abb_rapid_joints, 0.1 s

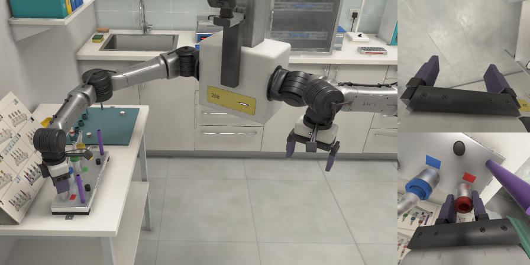R joints 86 32 -93 58 90 -84 -131, 677 -298 80, 0 0 -100, 40 92 0, 33. L joints 141 73 -122 116 110 -99 41, 399 397 302, 0 0 -100, 0 -100 0, 94. Torso joints 328. Base. Camera 1210 562 851, -72 -45 -53, -54 84 2
T_ROB_R: MoveAbsJ [85.5,32.3,-92.9,57.6,89.7,-83.6,-131.1], vmax, fine, tool0;
T_ROB_R: g_MoveTo 33.4;
T_ROB_L: MoveAbsJ [141.1,72.9,-122.3,116.2,109.8,-99.3,40.8], vmax, fine, tool0;
T_ROB_L: g_MoveTo 94.0;
Set_torso [327.6];
Set_base [0.0,0.0,0.0];

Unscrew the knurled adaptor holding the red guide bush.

T_ROB_R: MoveAbsJ [85.1,32.2,-91.9,57.5,89.0,-84.1,-157.9], vmax, fine, tool0;
T_ROB_R: g_MoveTo 1.4;
T_ROB_L: MoveAbsJ [141.2,72.8,-122.3,116.1,109.9,-99.4,40.8], vmax, fine, tool0;
Set_base [0.0,-0.1,0.0];
